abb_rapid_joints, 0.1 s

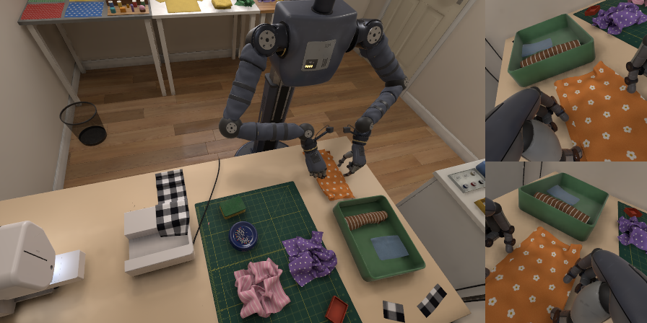R joints 35 31 -80 113 4 -66 91, 416 0 788, -1 32 -95, 100 2 0, 25, tips 15 19 125, 15 74 126, 7 44 74, -10 40 66, -22 39 59. L joints 21 50 -64 116 11 -48 78, 426 127 777, -1 -34 -94, -100 3 0, 26, tips 15 -19 124, 15 -75 125, 6 -44 74, -10 -40 66, -21 -40 60. Torso joints 729. Base. Camera 874 -573 1677, -54 23 -81, 28 96 8
T_ROB_R: MoveAbsJ [34.5,31.3,-80.3,113.3,4.1,-66.4,91.4], vmax, fine, tool0;
T_ROB_R: g_MoveTo 24.8;
T_ROB_R: Set_thumb [14.6,19.1,124.6];
T_ROB_R: Set_index [15.0,74.2,125.7];
T_ROB_R: Set_middle [6.5,43.6,73.9];
T_ROB_R: Set_ring [-9.8,40.1,65.9];
T_ROB_R: Set_little [-21.6,38.8,59.4];
T_ROB_L: MoveAbsJ [21.3,50.1,-63.6,116.1,11.1,-48.2,78.5], vmax, fine, tool0;
T_ROB_L: g_MoveTo 25.6;
T_ROB_L: Set_thumb [15.2,-18.7,124.4];
T_ROB_L: Set_index [15.2,-74.8,125.3];
T_ROB_L: Set_middle [6.3,-43.8,73.9];
T_ROB_L: Set_ring [-9.8,-40.2,66.2];
T_ROB_L: Set_little [-21.0,-39.6,59.5];
Set_torso [728.6];
Set_base [0.0,0.0,0.0];

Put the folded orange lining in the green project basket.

T_ROB_R: MoveAbsJ [34.3,31.1,-80.3,112.7,3.8,-66.0,91.5], vmax, fine, tool0;
T_ROB_R: g_MoveTo 25.1;
T_ROB_R: Set_thumb [15.2,18.3,124.6];
T_ROB_R: Set_index [14.9,73.9,125.7];
T_ROB_R: Set_middle [6.5,43.7,73.4];
T_ROB_R: Set_ring [-9.9,40.5,65.1];
T_ROB_R: Set_little [-21.4,38.8,59.5];
T_ROB_L: MoveAbsJ [21.1,49.5,-63.6,115.5,10.6,-48.1,78.5], vmax, fine, tool0;
T_ROB_L: g_MoveTo 25.2;
T_ROB_L: Set_thumb [15.3,-18.2,124.5];
T_ROB_L: Set_index [15.0,-75.1,125.1];
T_ROB_L: Set_middle [6.2,-43.3,73.4];
T_ROB_L: Set_ring [-9.9,-40.7,66.0];
T_ROB_L: Set_little [-20.8,-39.6,59.7];
